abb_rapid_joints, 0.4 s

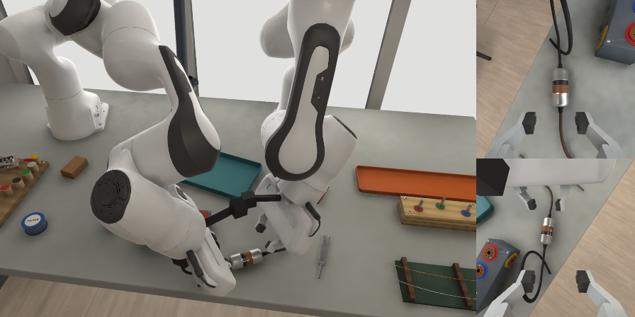R joints 65 67 -52 63 81 84 71, 613 172 137, -33 44 -84, 86 50 -7, 51. L joints -16 19 26 141 100 20 19, 528 267 79, 34 -50 -79, -92 -37 -16, 49. Camera 1043 241 731, -76 -5 -65, -6 100 0
T_ROB_R: MoveAbsJ [64.8,67.2,-52.1,63.3,81.4,84.3,70.5], vmax, fine, tool0;
T_ROB_R: g_MoveTo 51.0;
T_ROB_L: MoveAbsJ [-16.0,18.9,25.7,140.6,100.3,19.6,18.9], vmax, fine, tool0;
T_ROB_L: g_MoveTo 49.0;

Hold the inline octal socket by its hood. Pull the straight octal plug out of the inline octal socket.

T_ROB_R: MoveAbsJ [61.8,70.7,-49.1,57.7,82.9,85.1,84.2], vmax, fine, tool0;
T_ROB_R: g_MoveTo 48.0;
T_ROB_L: MoveAbsJ [-15.3,20.7,25.6,139.3,101.7,18.8,16.4], vmax, fine, tool0;
